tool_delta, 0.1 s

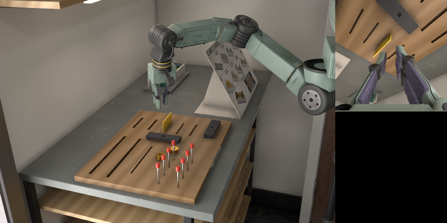R -39 545 1271, -6 97 24, -93 3 -37, 18. Base. Camera 690, -1 42 91, 100 3 0

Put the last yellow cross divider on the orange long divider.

R487486518512493534500 B500500500
